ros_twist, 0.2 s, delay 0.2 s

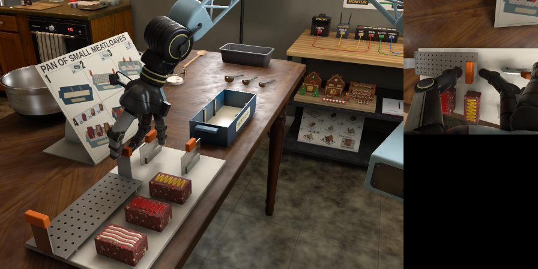R 669 431 110, 23 36 -90, 28 -91 -29, 35, tips 0 -30 176, 30 125 157, 0 28 178, -30 125 157. Camera 4 905 562, 59 -66 -46, -75 -66 0

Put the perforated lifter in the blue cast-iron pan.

twist: {linear: {x: 0.000, y: 0.000, z: 0.000}, angular: {x: 0.00, y: 0.00, z: 0.00}}
gripper: {position: 0.028}
thumb: {thumb_x: 0.000, thumb_y: 0.022, thumb_z: 0.000}
index: {index_x: 0.000, index_y: 0.000, index_z: 0.000}
middle: {middle_x: 0.000, middle_y: -0.024, middle_z: 0.000}
ring: {ring_x: 0.000, ring_y: 0.000, ring_z: 0.000}
